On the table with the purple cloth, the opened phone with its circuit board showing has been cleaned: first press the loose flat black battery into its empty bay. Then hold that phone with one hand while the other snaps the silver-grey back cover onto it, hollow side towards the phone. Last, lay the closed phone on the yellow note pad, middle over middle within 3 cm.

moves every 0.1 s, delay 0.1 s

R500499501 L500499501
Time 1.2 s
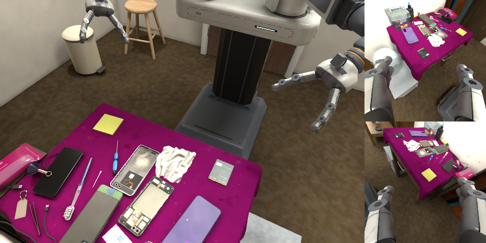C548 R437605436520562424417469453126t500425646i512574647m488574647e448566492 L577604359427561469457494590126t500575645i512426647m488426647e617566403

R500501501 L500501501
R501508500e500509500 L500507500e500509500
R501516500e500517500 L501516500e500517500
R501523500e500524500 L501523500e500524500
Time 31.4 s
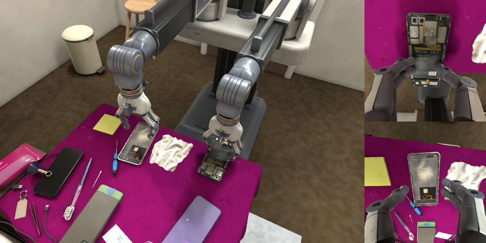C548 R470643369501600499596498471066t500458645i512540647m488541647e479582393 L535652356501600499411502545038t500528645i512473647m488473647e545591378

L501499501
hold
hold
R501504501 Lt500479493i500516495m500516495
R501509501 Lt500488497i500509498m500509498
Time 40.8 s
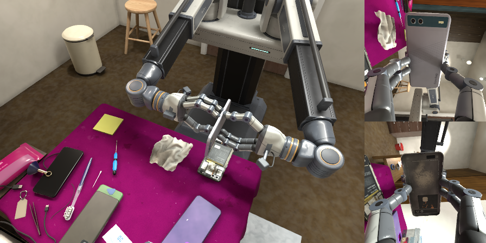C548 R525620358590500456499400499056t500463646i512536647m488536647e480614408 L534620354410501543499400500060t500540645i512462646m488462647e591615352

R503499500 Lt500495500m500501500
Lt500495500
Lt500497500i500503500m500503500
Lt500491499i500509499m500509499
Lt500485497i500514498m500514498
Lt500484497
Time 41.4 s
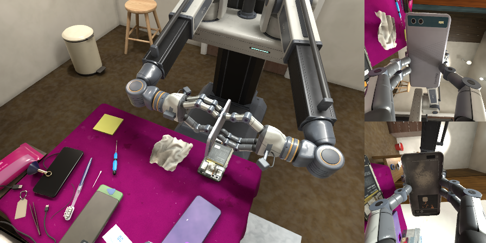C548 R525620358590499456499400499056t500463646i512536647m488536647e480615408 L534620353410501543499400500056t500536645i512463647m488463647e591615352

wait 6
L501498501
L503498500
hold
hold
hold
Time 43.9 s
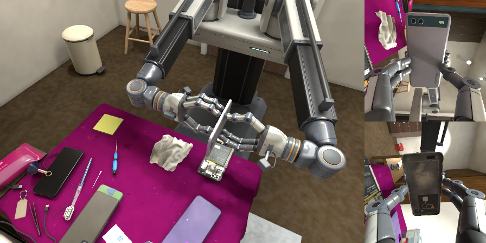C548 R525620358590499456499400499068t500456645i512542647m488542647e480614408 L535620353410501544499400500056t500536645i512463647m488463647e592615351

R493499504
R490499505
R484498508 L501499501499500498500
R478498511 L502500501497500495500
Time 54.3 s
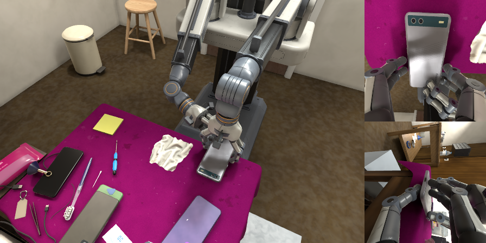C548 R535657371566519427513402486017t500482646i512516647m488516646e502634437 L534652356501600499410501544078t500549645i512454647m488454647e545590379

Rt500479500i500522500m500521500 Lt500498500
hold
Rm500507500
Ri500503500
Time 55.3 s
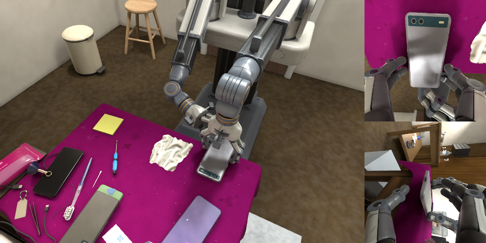C548 R535657371566519427513402486064t500459646i512540647m488540646e502634437 L535652356501600499410501544076t500548645i512454647m488454647e545590379

R498498501 L500495501
R495498503 L500494501
R490497506 L500492501
R484497508 L500488501
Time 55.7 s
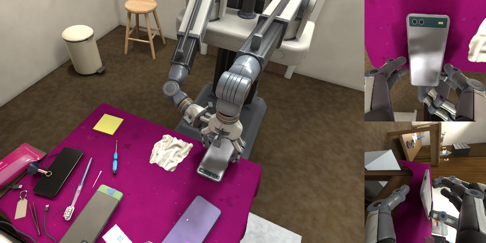C548 R533656372566519427513402486064t500459646i512540647m488540646e501633438 L535650356501600499410501544076t500547645i512454647m488454647e545588379

R479496510 L500482501
R476496511 L500475501
R482494511502500502500 L507470497498499501500
R494490510504500505500 L519467490495497501500
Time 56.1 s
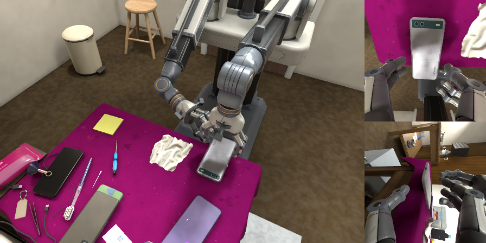C548 R525655375566519427513402486064t500459646i512540647m488540646e495633440 L534643356501600499410501544076t500547645i512454647m488454647e545584379

R505482509506499509500 L532471484492494502500
R509475509508499513500 L541479479490492503500
R510469506509499516500 L545487476489492504500
R509465501508499517500 L546489475488492504500
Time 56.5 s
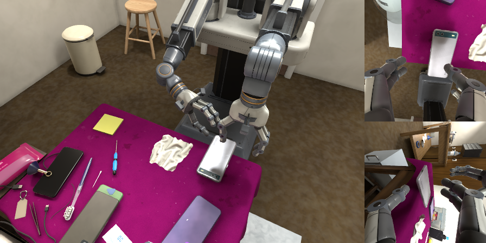C548 R527648379563535431527407477064t500459646i512540647m488540646e497621443 L548633348498599488407503536076t500547645i512454647m488454647e556575379

R510465493508497517500 L546489475488492504500
R510468486508495516500 L546488476488492503500
R511475481509493515500 L546488475488492503500
R511482479510493514500 L546488476488491504500
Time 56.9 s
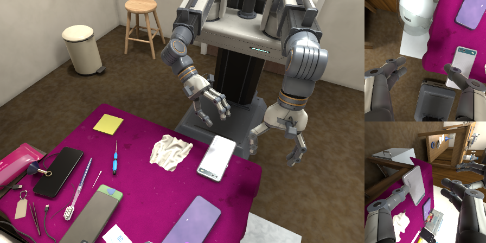C548 R531636375555557439549419468064t500459646i512540647m488540646e503600438 L566628337495596471403502525076t500547645i512454647m488454647e573573378

R510488478511493513500 L541490478489492503500
R509493480511493513500 L533491483491494502500
R507497482511493513500 L521494489494496501500
R507500485512494513500 L511496495
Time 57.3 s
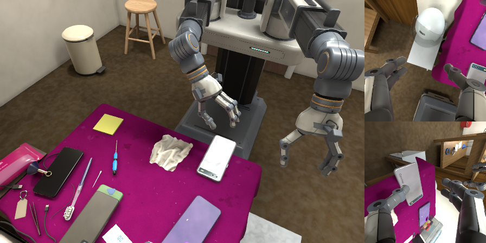C548 R534632366547578458568438461064t500459646i512540647m488540646e510585417 L582625327494590458401500515076t500547645i512454647m488454647e589573378

R505503487512495513500
R503504488512495514500 L500499501499500500500
R502505489512496515500
R502506490511497515500
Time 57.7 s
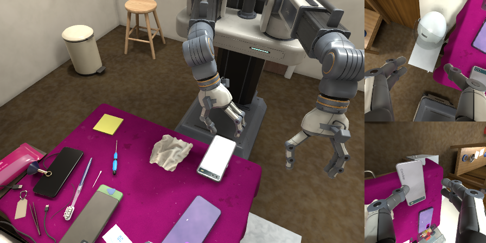C548 R535635361533591476581460457064t500459646i512540647m488540646e518580401 L583625327494590456401500514076t500547645i512454647m488454647e590573378

R501506491510497515500
R500506493510497515500 L500498501
R499506493510498516500
R498507494510499516500
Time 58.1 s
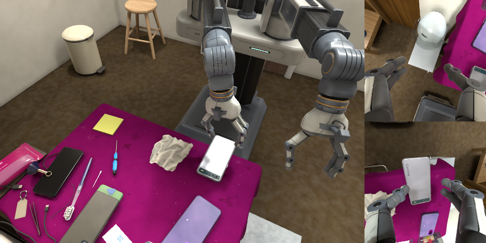C548 R535638358513599492588484456064t500459646i512540647m488540646e527579388 L583625327494590456401500514076t500547645i512454647m488454647e589573378

R499509495508500513500
R499511498504500507500
R500510501501500503500
hold
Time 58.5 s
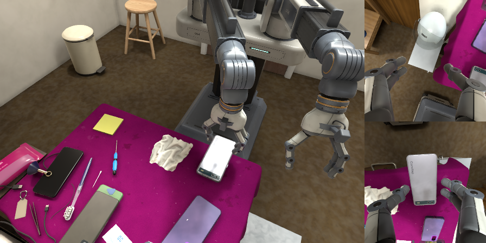C548 R534643357501600499589499455064t500459646i512540647m488540646e533582383 L583625327494590456401500514076t500547645i512454647m488454647e589573378

R500500501
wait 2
R499503500
R499509500
R498515500
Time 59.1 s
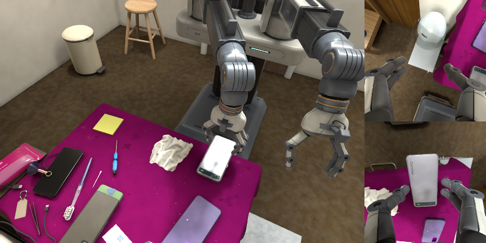C548 R534644357501600499589499455064t500459646i512540647m488540646e533584382 L583625327494590456401500514076t500547645i512454647m488454647e590573378

R498518500
R499516500
R500512500
R500508501
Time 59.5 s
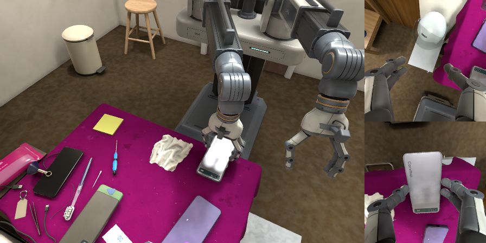C548 R533651356501600499589499455064t500459646i512540647m488540646e533590382 L583625327494590456401500514076t500547645i512454647m488454647e590573378

R500505501
hold
hold
R500502501t500504500i500496500m500496500
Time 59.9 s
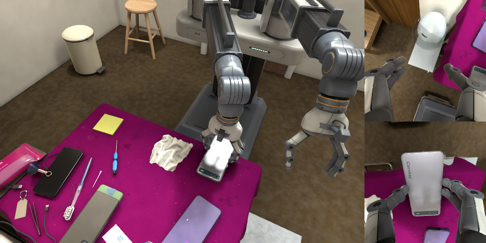C548 R533653356500600499589499455064t500459645i512540647m488540646e533591382 L583625327494590456401500514076t500547645i512454647m488454647e590573378

Rt500505500i500499500m500495500
hold
Rt500505500m500495500
R500502501
Rm500495500
Rt500504500i500497500m500497500
Rt500511499i500491499m500492499
Rt500519497i500486498m500486498
R500502501t500520496i500484498m500484498
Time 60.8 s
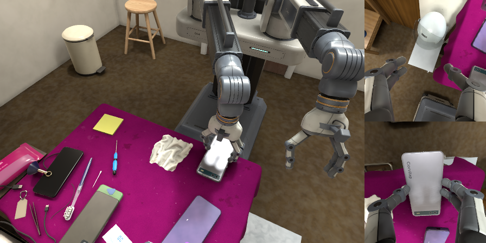C548 R533653356501600499589499455060t500461645i512539647m488537646e533591382 L583625327494590456401500514076t500547645i512454647m488454647e590573378

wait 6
R500501501
R500500501
R500498501
R500496501
R500492501
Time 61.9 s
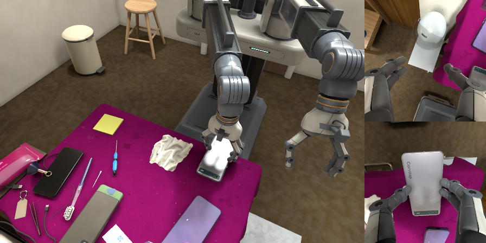C548 R533652356501600499589499455056t500464645i512537647m488537647e533590382 L583625327494590456401500514076t500547645i512454647m488454647e590573378

R500488501
R500485501
R500482501
R500481501
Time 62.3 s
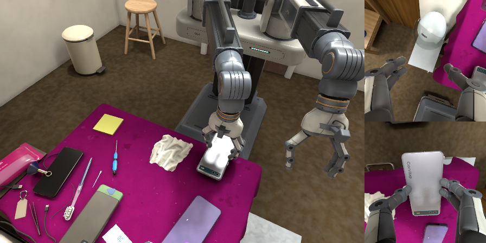C548 R533648356501600499589499455056t500463645i512537647m488537647e533587382 L583625327494590456401500514076t500547645i512454647m488454647e590573378

R500484501
R500490501
hold
hold
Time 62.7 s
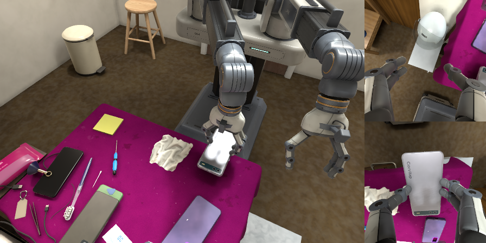C548 R533643356501600499589499455056t500463645i512537647m488537647e533583382 L583625327494590456401500514076t500547645i512454647m488454647e590573378

hold
R493492504
R483487507
R467489511
R454495515
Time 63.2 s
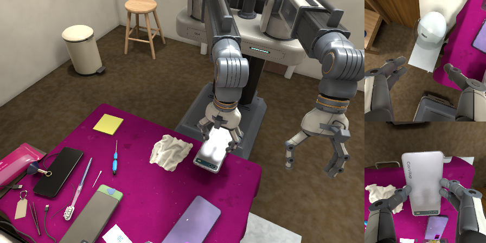C548 R529640358501600499589499455056t500464645i512537647m488537647e530581383 L583625327494590456401500514076t500547645i512454647m488454647e590573378

R446498518
R445497519
R446497518
R446497518
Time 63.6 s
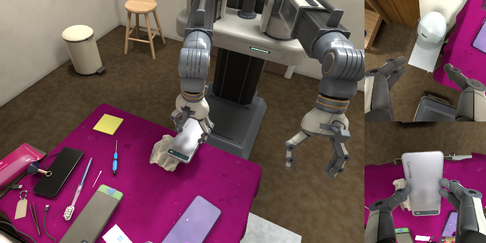C548 R505640366502600499589498455056t500463645i512536647m488537647e508580392 L583625327494590456401500514076t500547645i512454647m488454647e590573378

R446498518
R446498518
R446498518
R446497518
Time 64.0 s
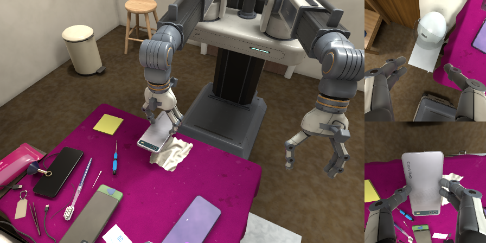C548 R485640373502600499589498455056t500463645i512536647m488537647e494580397 L583625327494590456401500514076t500547645i512454647m488454647e590573378

R446497518
R447497518
R447498518
R447498518
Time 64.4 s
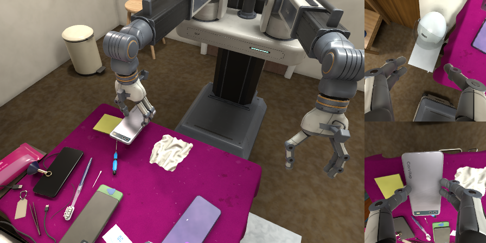C548 R461640382502600499589498455056t500463645i512536647m488537647e471580405 L583625327494590456401500514076t500547645i512454647m488454647e590573378

R447500517
R451503516
R467512511
R484520507
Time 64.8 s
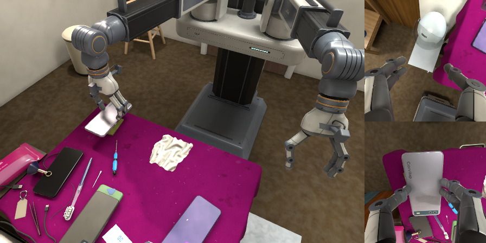C548 R442642388502600499589498455056t500463645i512536647m488536647e455582410 L583625327494590456401500514076t500547645i512454647m488454647e590573378

R495521503
R499516501
R501508501
hold
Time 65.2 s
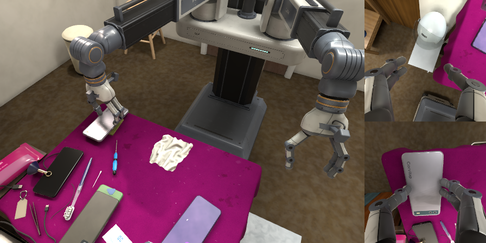C548 R441650389502600499589498455056t500463645i512536647m488537647e454588410 L583625327494590456401500514076t500547645i512454647m488454647e589573378

hold
R500498500
hold
hold
